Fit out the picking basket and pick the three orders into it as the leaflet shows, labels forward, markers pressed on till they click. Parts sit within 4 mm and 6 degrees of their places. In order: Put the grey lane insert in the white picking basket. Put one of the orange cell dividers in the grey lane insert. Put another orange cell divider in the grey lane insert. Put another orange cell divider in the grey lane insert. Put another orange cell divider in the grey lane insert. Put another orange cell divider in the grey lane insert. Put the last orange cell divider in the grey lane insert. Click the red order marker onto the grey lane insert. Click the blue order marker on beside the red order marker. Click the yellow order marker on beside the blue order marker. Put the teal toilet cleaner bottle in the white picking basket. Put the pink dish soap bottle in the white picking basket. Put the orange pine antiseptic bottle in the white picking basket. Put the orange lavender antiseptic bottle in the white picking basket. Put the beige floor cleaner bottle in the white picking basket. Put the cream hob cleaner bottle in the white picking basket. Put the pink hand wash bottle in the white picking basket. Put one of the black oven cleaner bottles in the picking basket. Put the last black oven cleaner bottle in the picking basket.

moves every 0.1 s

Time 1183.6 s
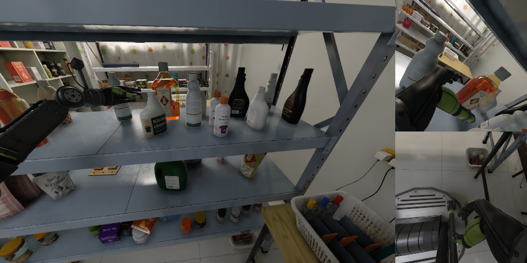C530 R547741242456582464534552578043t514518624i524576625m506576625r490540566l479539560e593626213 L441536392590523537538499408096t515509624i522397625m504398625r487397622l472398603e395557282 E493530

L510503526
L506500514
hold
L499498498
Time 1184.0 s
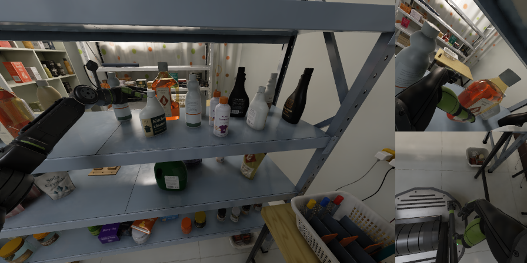C530 R547741242456582464534552578043t514518624i524576625m506576625r490540566l479539560e592626212 L444538399590522538539499408096t515509624i522397625m504398625r487397622l472398603e402557288 E493530

hold
hold
hold
hold
L500498498
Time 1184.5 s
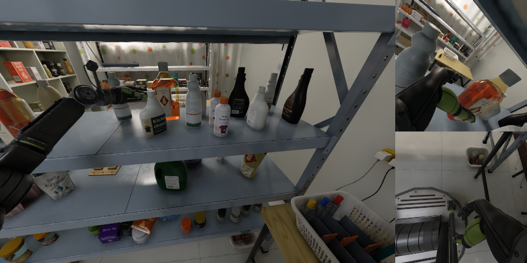C530 R547741242456582464534552578043t514518624i524576625m506576625r490540566l479539560e592626212 L444538399590523538539500408096t515509624i522397625m504398625r487397622l472398603e402557288 E493530

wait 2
L500498498
hold
L507498500
L519498502501501500500
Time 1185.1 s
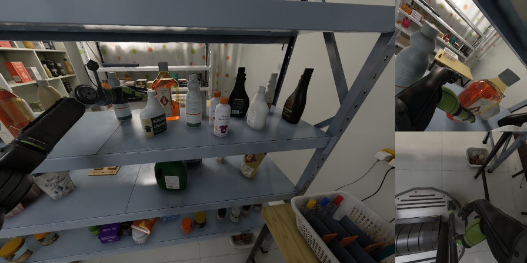C530 R547741242456582464534552578043t514518624i524576625m506576625r490540566l479539560e593626213 L446537399590522538539500408096t515509624i522397625m504398625r487397622l472398603e402557288 E493530

L529498505
L532499509
L530498510
L527499509
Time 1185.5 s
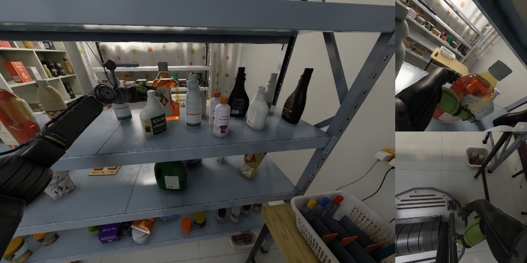C530 R547741242456582464534552578043t514518624i524576625m506576625r490540566l479539560e592626212 L459537403590522537538500408096t515509624i522397625m504398625r487397622l472398603e409556292 E493530

L519499507
L508498502
hold
hold
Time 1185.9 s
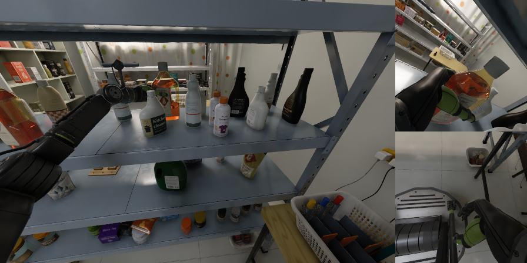C530 R547741242456582464534552578043t514518624i524576625m506576625r490540566l479539560e592626212 L462537405590522538539500408096t515509624i522397625m504398625r487397622l472398603e413555294 E493530

hold
L500499499
Lt500494500i499506500m500506500r500504500l501517506
Li499507500l501520506
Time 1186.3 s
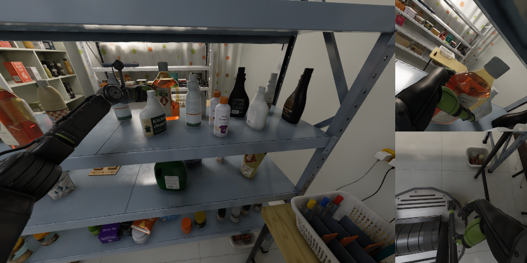C530 R547741242456582464534552578043t514518624i524576625m506576625r490540566l479539560e592626212 L462537405590522538539500408089t516505625i521401625m504401625r487399622l472407607e413555294 E493530

Lt499495500i500506500m500506500r500504500
Lt499495500i500506500m500506500r500504500l500505501
Lt500494500i500507500m500506500r500504500
Li500507500m500506500r500504500
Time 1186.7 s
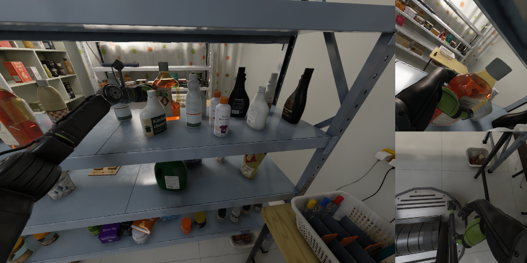C530 R547741242456582464534552578043t514518624i524576625m506576625r490540566l479539560e593626212 L462537405590522538539500408074t515499624i521410625m504408625r487404622l472414609e413555294 E493530

Lt500495500i500506500m500505500r500504500
Lt500495500i500506500m500505500r500504500
Lt500495500i500506500m500505500r500504500
Lt500495500i500506500m500505500r500504500
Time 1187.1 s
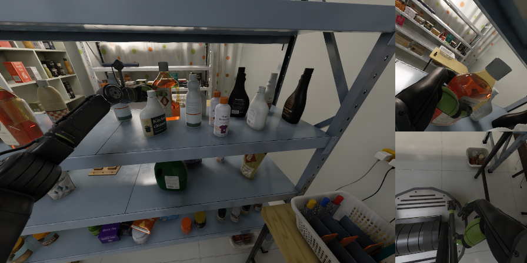C530 R547741242456582464534552578043t514518624i524576625m506576625r490540566l479539560e592626212 L462537405590522538539500408063t515493624i521416625m504414625r487409622l472414608e413555294 E493530

Lt500495500i500500501m500505500r500505500
Lt500495500m500501500r500505500
Lt500495500m500499500r500505500
Lt501487499i500508499m500504500r500508500l500503501
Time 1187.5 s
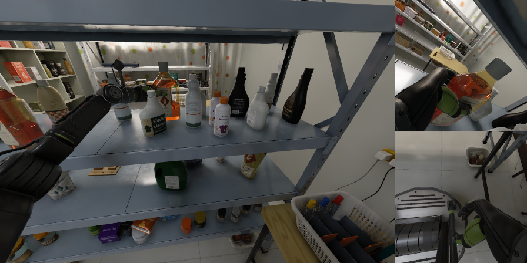C530 R547741242456582464534552578043t514518624i524576625m506576625r490540566l479539560e592626212 L462537405590522538539500408059t515489624i521415626m504415625r487414622l472414609e413555294 E493530

Lt502472496i500517498m500510499r500504500l500505501
Lt503461490i500522496m500514498r500505499
Lt503461490m501512498r500505499
Lt503459488i499522496m501513497r500506499l501504501
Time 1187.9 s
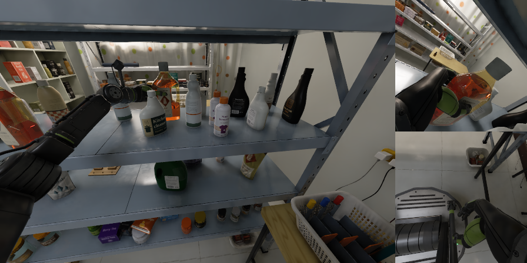C530 R547741242456582464534552578043t514518624i524576625m506576625r490540566l479539560e592626212 L462537405590523537538501408055t516488624i521419625m504417625r487416621l472415609e413555294 E493530

L500498499
L500494499
L500489499m500513498l500503500e502490501
L500485499500499500500
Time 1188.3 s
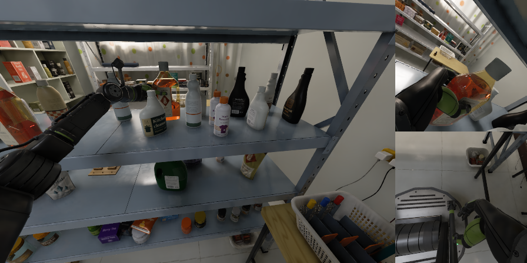C530 R547741241456582464534552578043t514518624i524576625m506576625r490540566l479539560e593626212 L462536405590523537538500408055t514488624i520419625m503417625r487416621l472415609e413553294 E493530

L500482498
Lr501506500l502505501
L500490496
hold
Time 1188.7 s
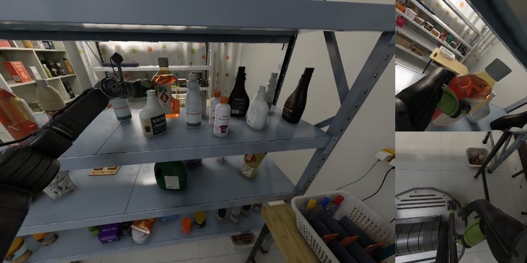C530 R547741241456582464534552578043t514518624i524576625m506576625r490540566l479539560e593626212 L462533405590523538539500408055t514488624i520419625m503418625r487416622l472415609e414551294 E493530

Li500521497l501503501
hold
hold
hold
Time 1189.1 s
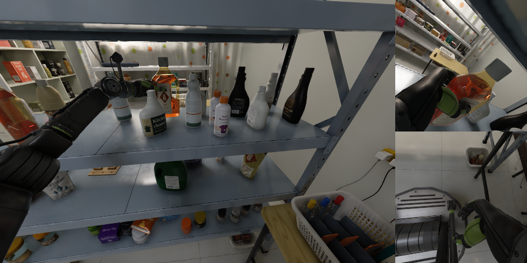C530 R547741241456582464534552578043t514518624i524576625m506576625r490540566l479539560e593625212 L462533405590523538539500408055t514488624i520419626m503418625r487416622l472415609e414550294 E493530

L500495496t506459488l501502500
hold
hold
hold
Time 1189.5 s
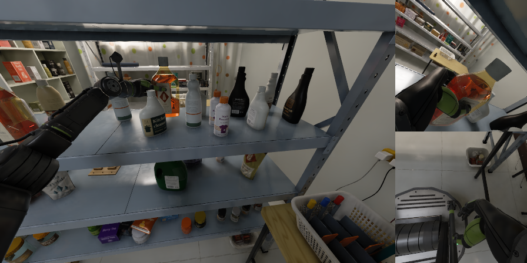C530 R547741241456582464534552578043t514518624i524576625m506576625r490540566l479539560e593626212 L462532405590523538539500408055t514488624i520419626m503417625r487416622l472415609e414550294 E493530

Rt501493500i500506500m500506500 L490496488500498499500
Rt501482500i500518500m500518500 L479496479500495499500
L471496473501493499500
L471496472501493499500
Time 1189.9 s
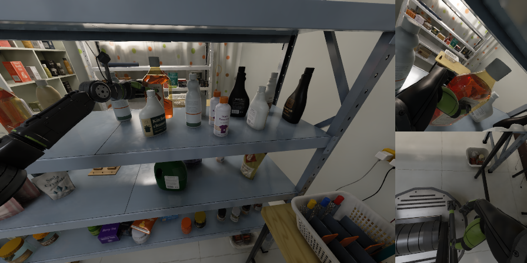C530 R547741241456582464534552578075t515502624i524592625m506592625r490540566l479539560e593626212 L453532397586522545546500411055t514488624i520419626m503417625r487416622l472415609e402551287 E493530

Rt500496500 L473496472500493500500
L474497473500493500500
L474497474500494499500
L474497474500494499500e477499474
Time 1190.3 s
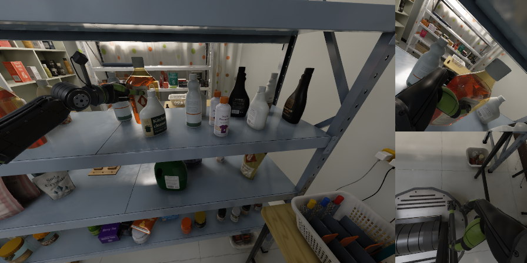C530 R547741241456582464534552578079t515500624i524593625m506594625r490540566l479539560e593626212 L441532386581522554556500417055t514488624i520419626m503417625r487416622l472415609e390551276 E493530

L474496473500493500500
L474496472500493500500
L477496470500492499500
L480497467500491500500
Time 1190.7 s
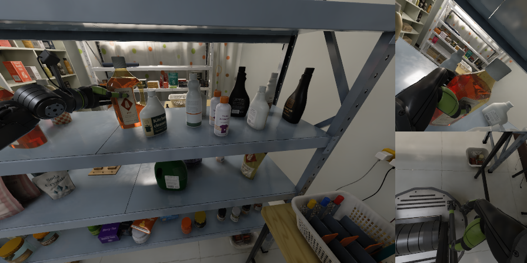C530 R548741242456582464534552578079t515500624i524593625m506594625r490540566l479539560e593625212 L429532374574522564566499425055t514488624i520419626m503417625r487416622l472415609e381552264 E493530

L486497462501490500500
L490496458500489500500
L492496456500488500500
L492496455500487500500
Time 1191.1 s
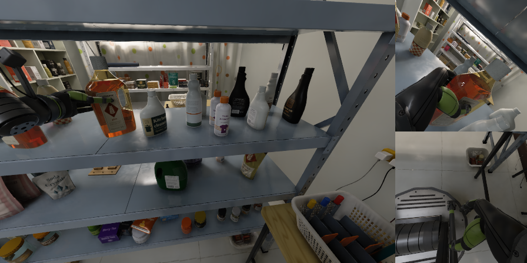C530 R548741242456582464534552578079t515500624i524593625m506594625r490540566l479539560e593625212 L423532357561522576578500438055t514488624i520419626m503417625r487416622l472415609e374553251 E493530

L493498456500488500500e491499472
L493497457500488500500e493497474
L492497457500487500500e494499476
L493497457500487500500e496499479
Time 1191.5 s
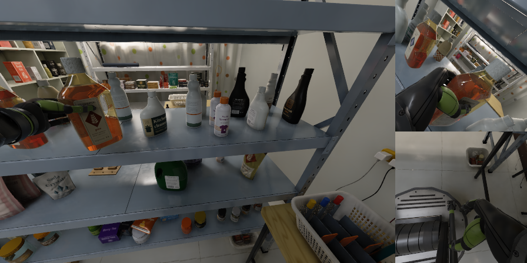C530 R548741242456582464534552578079t515500624i524593625m506594625r490540566l479539560e593626213 L419532338545522587589500454055t514488624i520419626m503417625r487416622l472415609e371554239 E493530

L499496457500488500500e498497485
L509494461500491500500e499494493
L527493473
L543492487499501500500
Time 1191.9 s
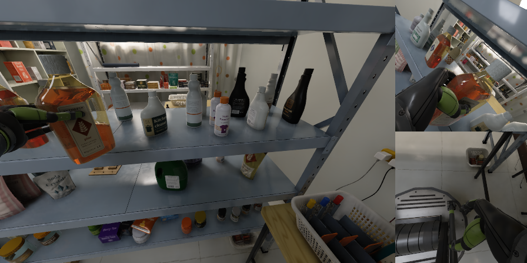C530 R548741242456582464534552579079t515500624i524593625m506594625r490540566l479539560e593626213 L425530324536522591593500463055t514488624i520419626m503417625r487416622l472414609e371551238 E493530

L552491498499505500500m501513497l500503501
L553490504500506500500
L552491505500507500500
L551491503500507500500e526479542
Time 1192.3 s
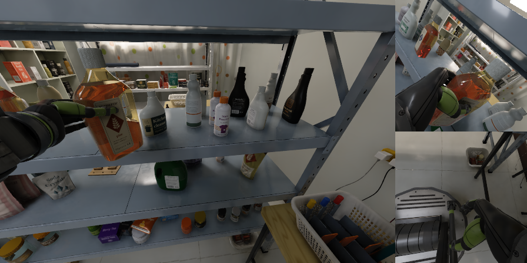C530 R547741242456582464534552578079t515500624i524593625m506594625r490540566l479539560e593626212 L448528325544522587589499455055t514488624i520419626m503418625r487416622l472415609e379543258 E493530

L551490502501507500500l500501500e529478539
L551490501501508500500e532481536
L552492501500508500500e534483534
L552495501500508500500e536485531
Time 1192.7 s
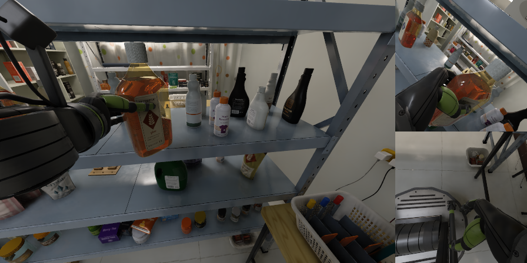C530 R547741242456582464534552578079t515500624i524593625m506594625r490540566l479539560e593626213 L471525326554522581583499445055t514488624i520419626m503418625r487416622l471414609e393535275 E493530

L550498501501508500500e535489527
L550501500501509500500e535492524
L549506498500510500500e533496522
L548509497500511500500e532500520
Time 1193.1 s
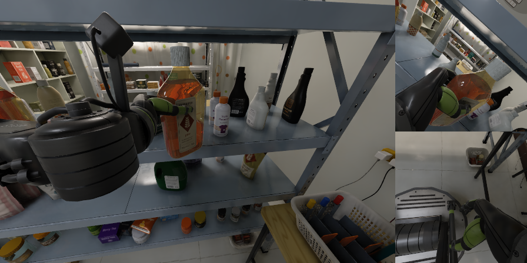C530 R547741242456582464534552578079t515500624i524593625m506594625r490540566l479539560e592626212 L493528326565523573575500434055t514488624i520419626m503417625r487416622l471414609e408531286 E493530

L546514497501511500500e529504518
L545517497501511500500
L544519496500512500500e530525521
L543520495500512499500e532537522
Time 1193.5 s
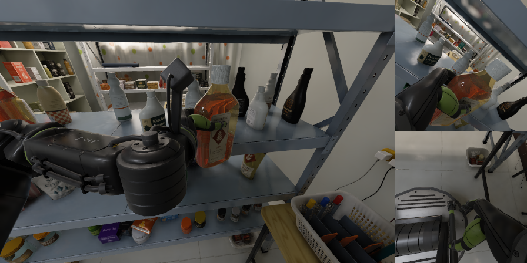C530 R547741242456582464533552578079t515500624i524593625m506594625r490540566l479539560e592626213 L514537325576523560562500422055t514488624i520419626m503417625r487416622l471414609e421537295 E493530

L543521495501512499500e530533517
L542519496501512499500
L542519495501512500500e527531510
L540518495501511500500e529542509
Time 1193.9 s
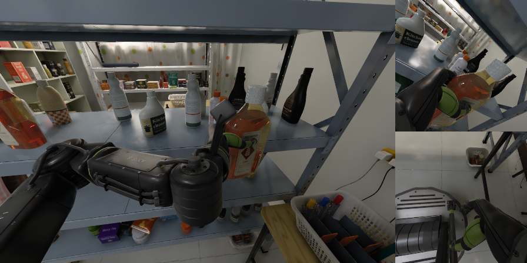C530 R547741242456582464534552578079t515500624i524593625m506594625r490540566l479539560e592626212 L534547323586523546547500412055t514488624i520419626m503418625r487416622l471414609e434551301 E493530

L532515496500509499500e523532505
L523510496500507499500
L511503496
hold
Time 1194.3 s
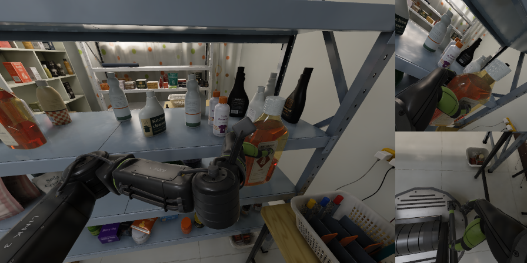C530 R547741242456582464533552578079t515500624i524593625m506594625r490540566l479539560e592626212 L543552322589522539540500408055t514488624i520419626m503418625r487416622l471414609e441560302 E493530

hold
hold
L499497499
hold
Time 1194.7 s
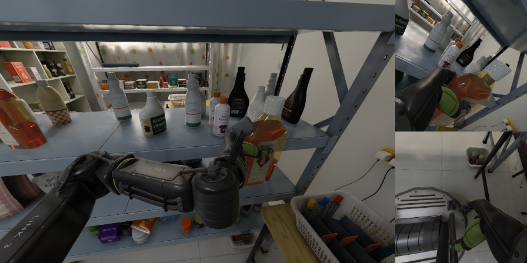C530 R547741242456582464533552578079t515500624i524593625m506594625r490540566l479539560e592626212 L543552322589522539540500408055t514488624i520419626m503418625r487416622l471414609e442560302 E493530

R500499499
hold
hold
hold
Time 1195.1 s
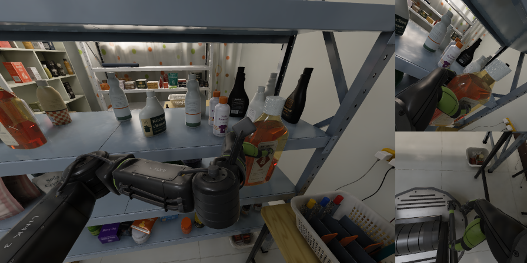C530 R547741242456582464533552578079t515500624i524593625m506594625r490540566l479539560e592626212 L543552322589522539540500408055t514488624i520419626m503418625r487416622l471414609e442560302 E493530

B498500497
B494500486
B488500470
B481500454
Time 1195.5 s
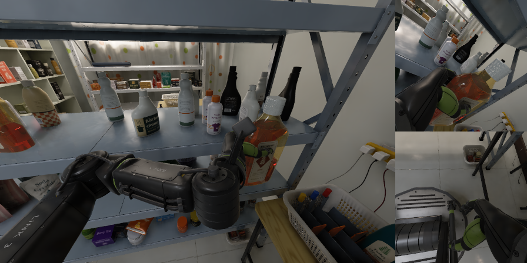C530 R547741241456582464533552578079t515500624i524593625m506594625r490540566l479539560e592625213 L543552321589522539540500408055t514488624i520419626m503417625r487416622l471414609e440560301 E493530

B476500443
B473501435
B472501432
R498499500 L496497500 B473501432
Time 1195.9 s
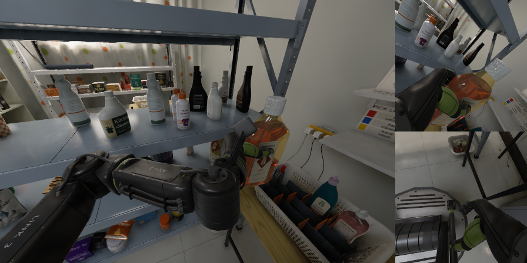C530 R547741242456582464533552578079t515500624i524593625m506594625r490540566l479539560e591626216 L543552321589522539540500408055t514488624i520419626m503417625r487416622l471414609e439560303 E493530

B475501437
B478501446
B482500457
B488500472
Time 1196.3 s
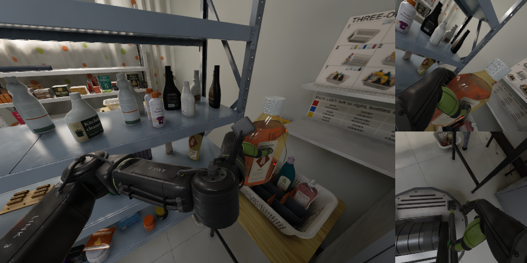C530 R547741242456582464533552579079t515500624i524593625m506594625r490540566l479539560e591626215 L543552322589522539540500408055t514488624i520419626m503418625r487416622l471414609e440560303 E493530

B495500488
hold
Lt507459488r501505500
hold
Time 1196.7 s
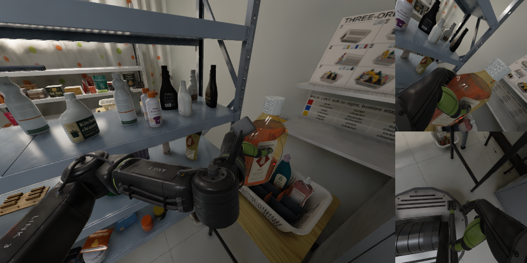C530 R547741241456582464534552578079t515500624i524593625m506594625r490540566l479539560e592626212 L543552322589522539540500408055t515488624i520419626m503417625r487416622l471414609e442560302 E493530

hold
hold
hold
hold
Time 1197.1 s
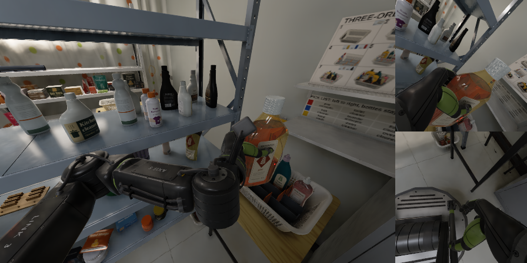C530 R547741242456582464533552578079t515500624i524593625m506594625r490540566l479539560e592626212 L543552322589522539540500408055t515488624i520419626m503418625r487417622l471415609e442560303 E493530

hold
R498487509502495500500 L493502504
R496474518504490500500 L487508508500499500500e490517498
R494465524505486501500 L481512513500498500500t504459488r500505500l501501500e484526497
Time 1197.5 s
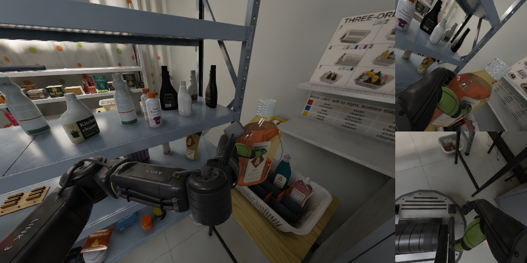C530 R546734247459584463525549583079t515500624i524593625m506594625r490540566l479539560e596624214 L540555324589523540541500409055t516488624i520419626m503418625r487417622l471415609e439564302 E493530

R492459529505484501500 L479514515501498499500e481524495
R492456530505483501500 L477516517501498499500e475516494
R493456529506482501500 L477516517501498499500e474512493
R493457529506482501500 L476517518500498500500e477518491
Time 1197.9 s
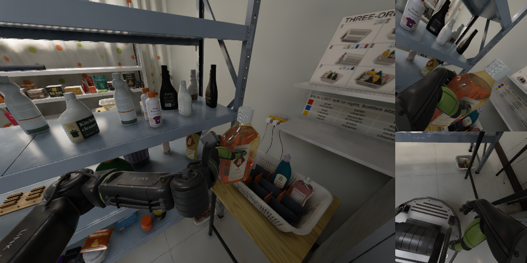C530 R543715260469587461501541591079t515500624i524593625m506594625r490540566l479539560e609617224 L530563333588522543544500410055t514488624i520419626m503418625r486416622l472415609e429572299 E493530

R492455530506482501500 L476516517500498500500e480528488
R492456529506483501500 L476517517501498499500e483534485
R493456529505483501500 L477517517501498499500e483529485
R493456529505483501500 L477517517500498500500e482519486
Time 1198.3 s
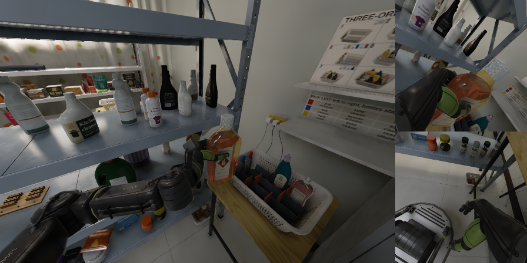C530 R541696273478590462476533591079t515500624i524593625m506594625r490540566l479539560e618609238 L520572341586522545546501411055t514488624i520419626m503418625r486416622l472415609e420585293 E493530

R493456529506483501500 L477515517500498500500e481510488
R492456529506482501500 L476516517501497499500e481507488
R492456529506482501500 L476517517e483507488
R493456529506483501500 L477517517500498499500e486511487
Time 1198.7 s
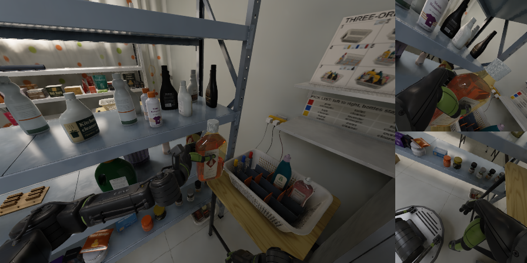C530 R538677286487593465452525584079t515500624i524593625m506594625r490540566l479539560e622601251 L511581350585521548549501413055t514488624i520419626m503418625r486416622l472415609e412589287 E493530

R492455528505483501500 L476517517500498500500e490518485
R492454528506483501500 L478515515501498500500e491515486
R492454527507483501500 L480513513501498499500e492508490
R491454526507483501500 L484509511501498499500l499501500
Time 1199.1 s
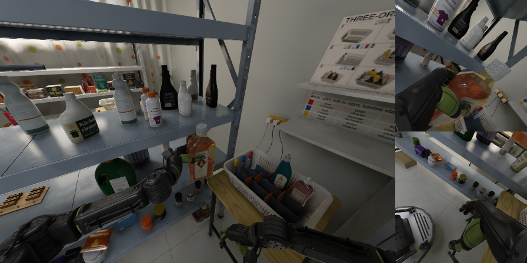C530 R535657298494596472431516571079t515500624i524593625m506594625r490540566l479539560e623594262 L502589357584521551552501414055t514488624i520419626m503417625r486416622l472415609e408595281 E493530

R490454525507483501500 L488506508
R489453523508484501500 L493501503
R489452522509484501500 L497498499
R488452520509484501500 Ll500503500
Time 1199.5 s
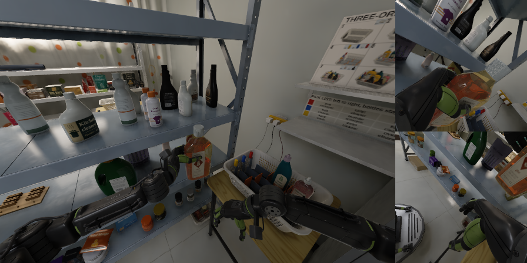C530 R531637309499599484415507552079t515500624i524593625m506594625r490540566l479539560e621590271 L500591359583521551552501415055t514488624i520419626m503417625r486416622l471414609e407596279 E493530

R488452520510484501500
R488452520510485501500
R488452519509485501500
R488453519509484502500 Ll500504501
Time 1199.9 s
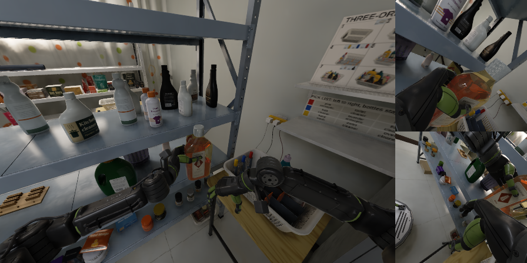C530 R526616319499600499405500531079t515500624i524593625m506594625r490540566l479539560e616586281 L500591359583521551552501415055t514488624i520419626m503418625r486417622l471415609e407596279 E493530

R488453519510484502500 L499496498500500500500
R488452519510485501500
R488452519510485501500 Ll500502500
R488453519510485501500
